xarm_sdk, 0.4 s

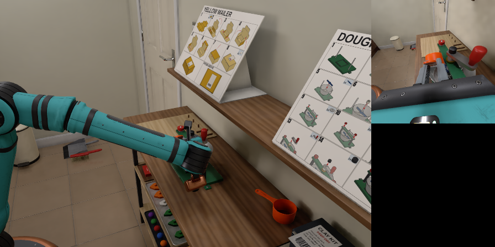R 787 29 166, 4 96 -29, 99 1 14, 18. Base. Camera 557 -900 722, 23 86 -45, 96 -27 -2
arm.set_servo_cartesian([786.5, 28.6, 166.3, 153.7, -71.1, 115.5])
arm.set_gripper_position(141)
base.move(0.0, 0.0, 0.0)

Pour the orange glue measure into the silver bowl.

arm.set_servo_cartesian([787.5, 23.5, 160.7, 148.1, -75.3, 120.8])
arm.set_gripper_position(1)
